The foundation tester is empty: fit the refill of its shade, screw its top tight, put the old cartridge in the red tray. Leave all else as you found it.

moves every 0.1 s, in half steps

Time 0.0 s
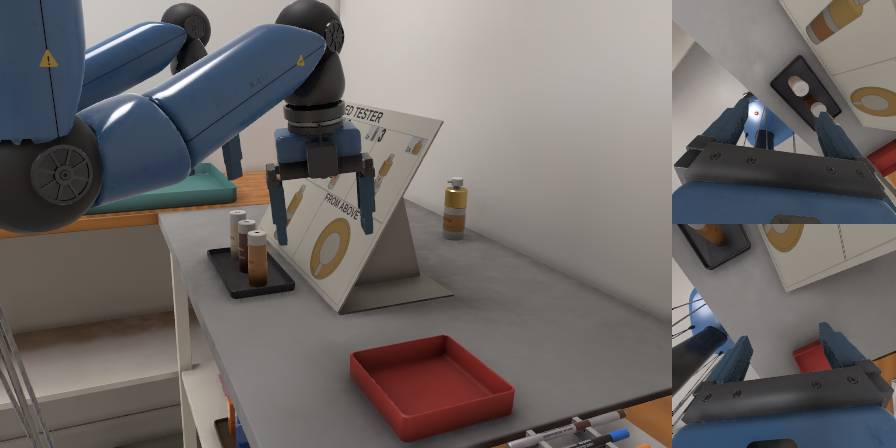C517 R496556415508599512598490515094e444522348 L447552481511599503586492450094e380521434

hold
B500501497
B500504491
B499507482
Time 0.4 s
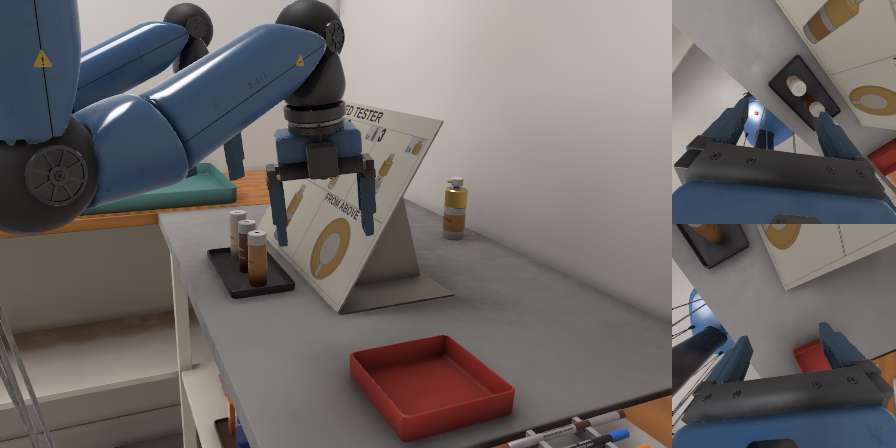C517 R496556413509599512599490513094e443522348 L449552480511599503585492448094e381521434

B499511472
B498514463
B498517455
B498520447
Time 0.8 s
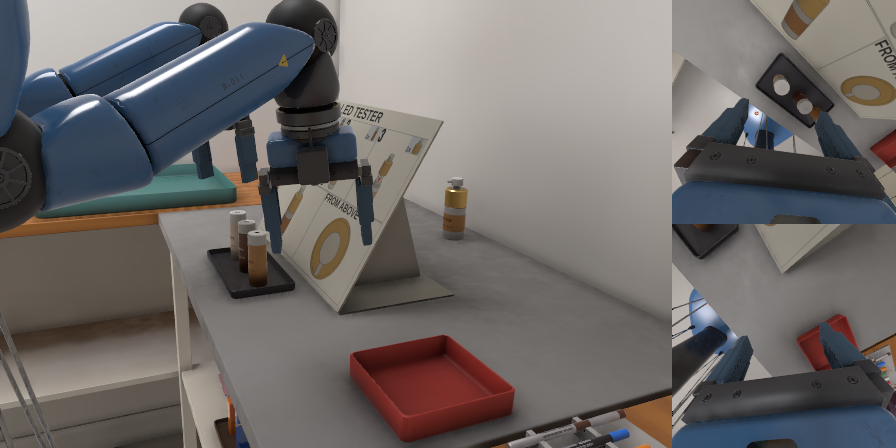C517 R495556404510599511599490501094e435522346 L456552477512599502578492438094e383521439

B499523440
B499525434
B498527429
B498529425
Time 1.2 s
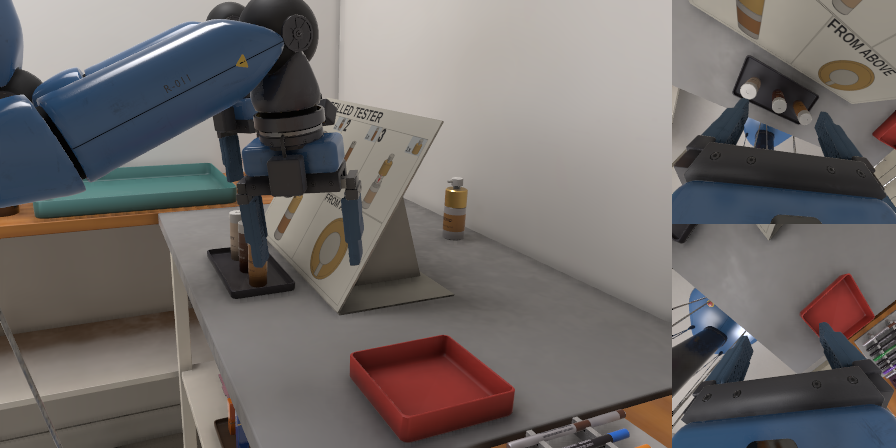C517 R491556390512599508598490481094e421522345 L468552469512599499564492424094e388521447

B498530422
B499531420
B498530421
B498530421
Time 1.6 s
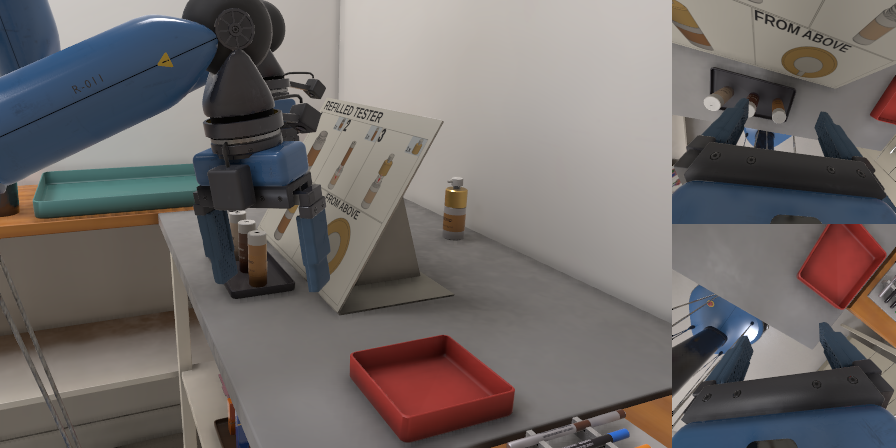C517 R482556375514599505590490458094e404522348 L479552457511599496544492410094e396521455

B498529423
B499529425
B499527429
B498525434
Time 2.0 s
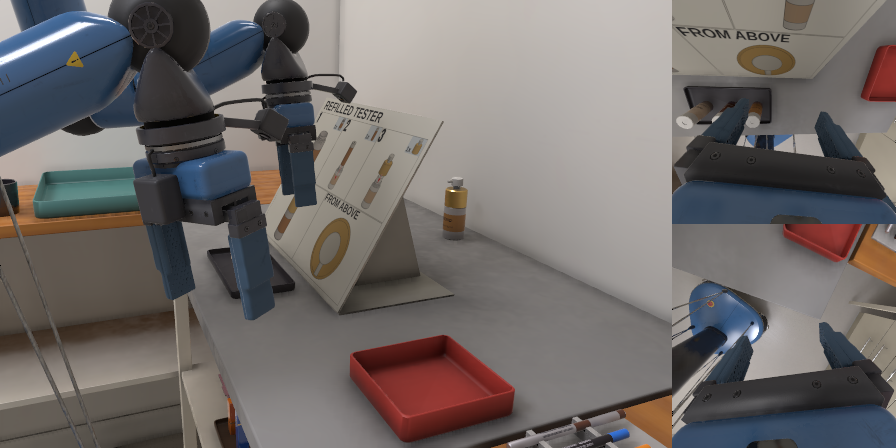C517 R472556363514599502578490439094e389522355 L487552444510599494522492403094e406521460

B498523440
B498521447
B499517454
B499514462
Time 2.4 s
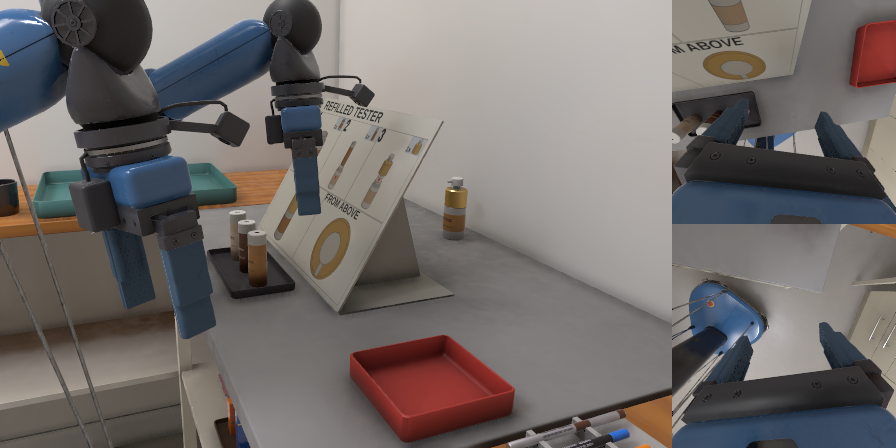C517 R463556357515599500568490427094e379522361 L490552434509599492507492401094e413521463

B499511472
B499507481
B500503490
hold
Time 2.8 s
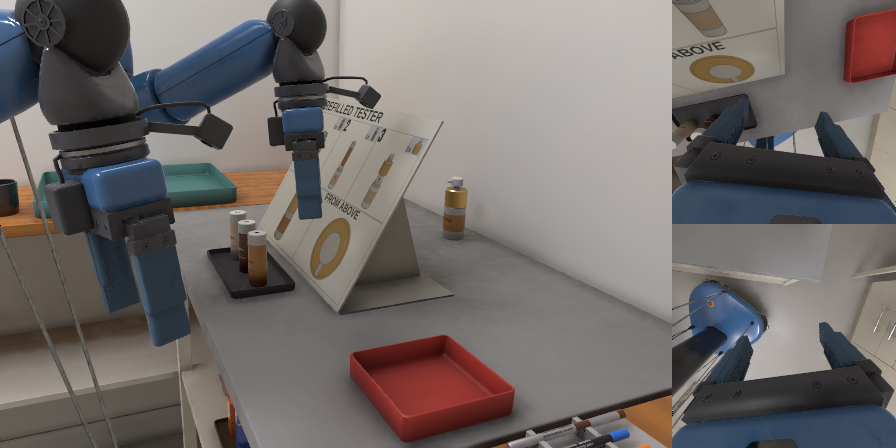C517 R460556355515599499564490424094e375522364 L491552430509599492502492400094e416521463

hold
hold
hold
hold
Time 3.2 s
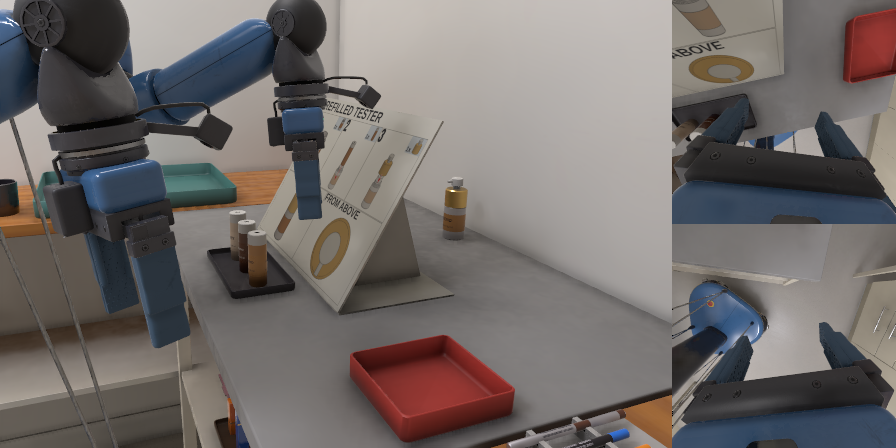C517 R460556354514599499564490424094e375522364 L491552430509599492502492400094e416521463

R503506512504496498500 L518478518503496494500
R507512521508490497500 L537456536506492485500
R510518531511486495500 L550438548508488481500
R513520539515482492500 L557430555509484479500
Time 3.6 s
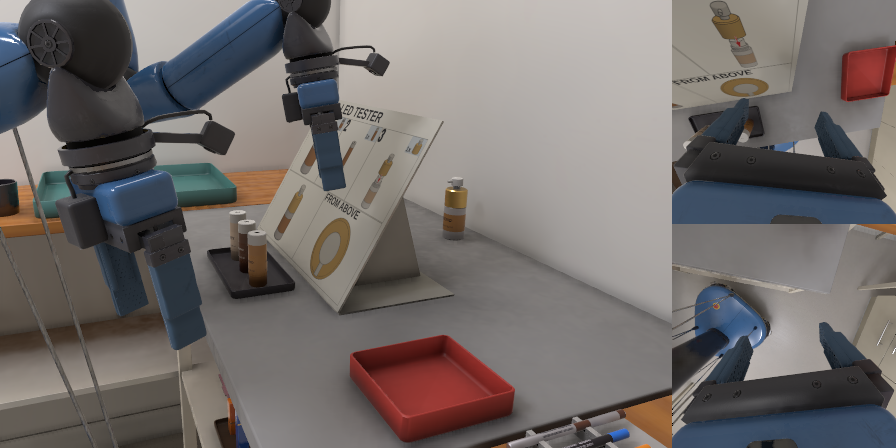C517 R461559360517598507570493429094e375522364 L500542438520598498509496400094e419520463

R514522545519480492500 L560426559509482479500
R514524549521480489500 L558424561509482479500
R512522551521482487500 L556424564509482479500
R511520553521482487500 L555426566507480477500
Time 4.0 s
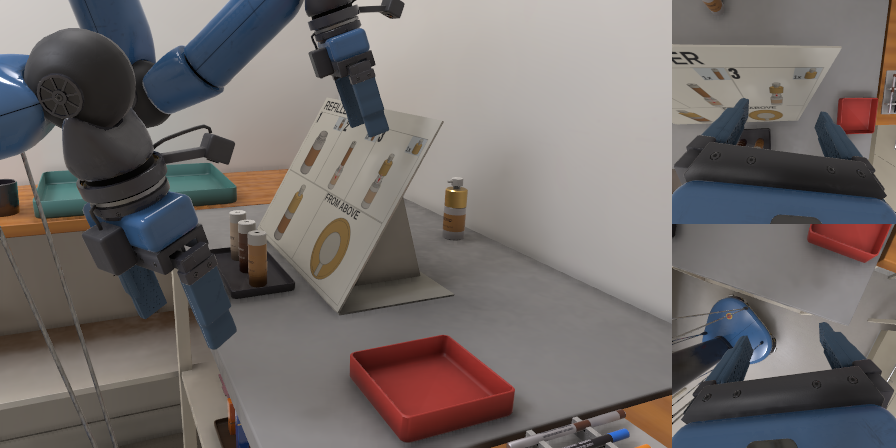C517 R464564371523594525579497439094e373522365 L512526452535593508522500402094e427518463

R511518553523484487500 L557430568507478477500
R511516555525486487500 L559438571507478479500
R509514555526488485500 L564456577508480483500
R509512555526488483500 L568476580506484487500
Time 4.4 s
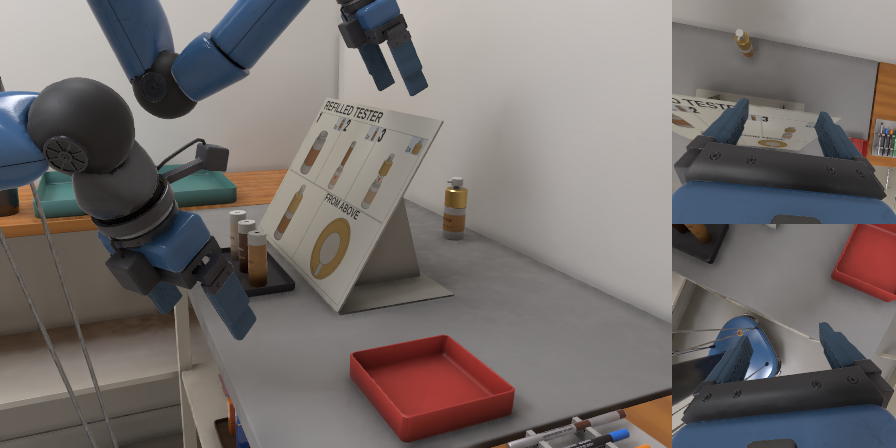C517 R466568383529585544585499448094e371522365 L526514469546587519537501407094e436515465

R509510557528490482500 L567504582505484491500
R509508557530494482500 L561528583504482498500
R509504553532498480500 L552548580500482502500
R508502547532502480500 L548558575499482504500
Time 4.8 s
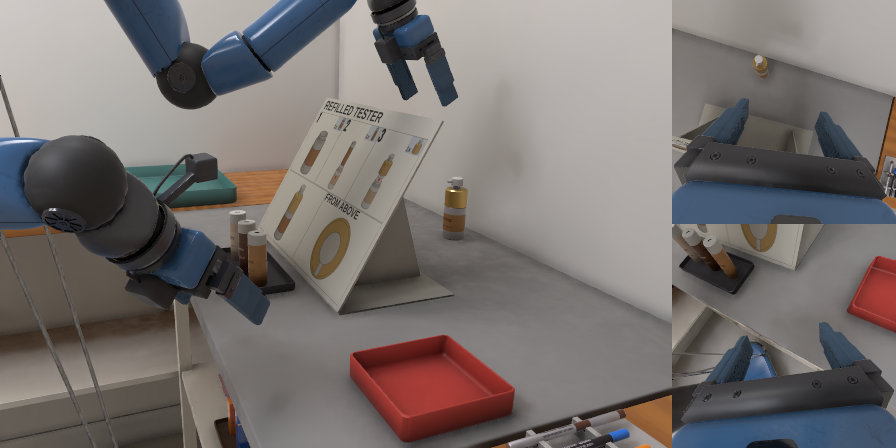C517 R469569395537568563587498450094e368522365 L538521487543586526549501413094e443511470

R509502539530506482500 L543566571497482504500
R510502533528508482500 L543568569497482504500
R509502523524510485500 L541570569495482507500
R508504513519512488500 L541572568495484505500
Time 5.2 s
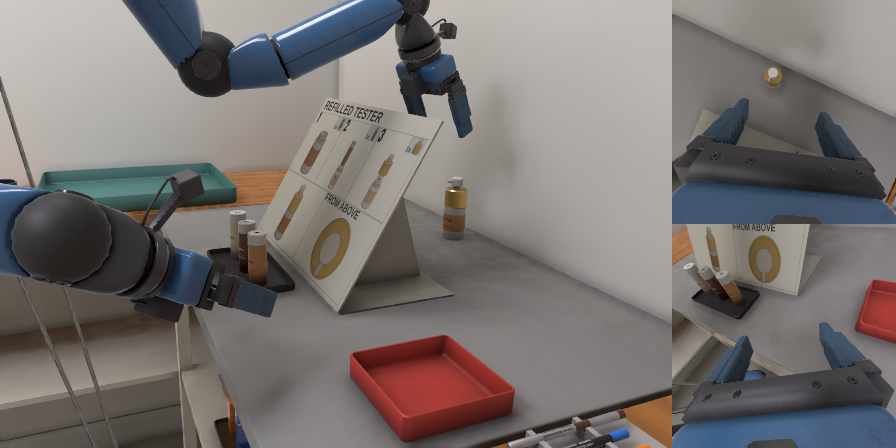C517 R471570401549550571583498444094e365521365 L548536503535589529561501421094e450507475

R507504505515514490500 L536570564495486505500
R504504501513512494500 L531564557495486505500
R502504500510510497500 L524550543496488502500
R502504498506508497500 L514534529496492500500
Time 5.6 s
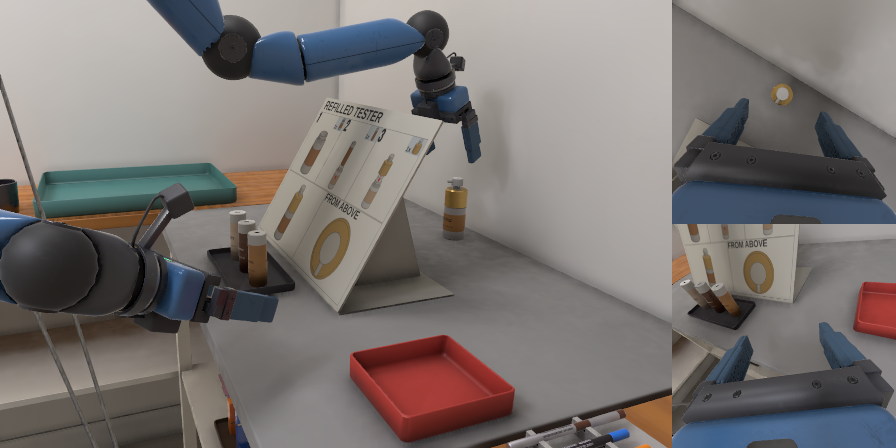C517 R472571402557542571578500437094e363521365 L554548514530591529568501427094e458501481

L506518513
hold
hold
hold
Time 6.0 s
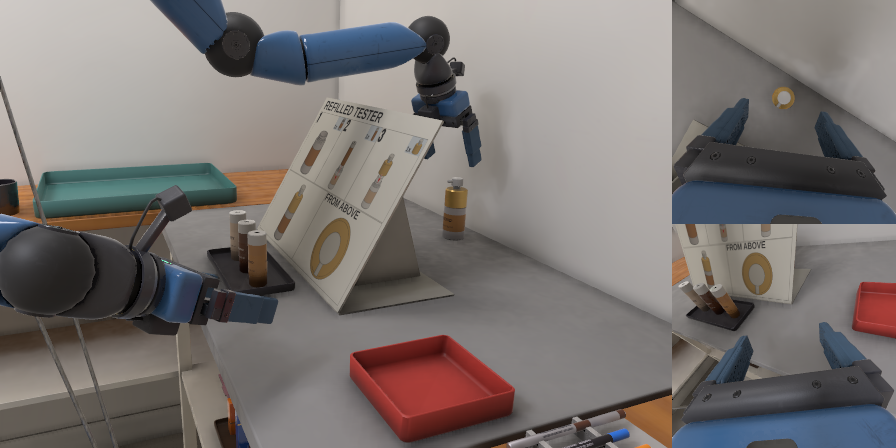C517 R472571401558541571577500437094e362521365 L555549515530591528569500427094e459500482

hold
L500500500
L502510504500500500493
L509528509500502500500
L514542512500502500486
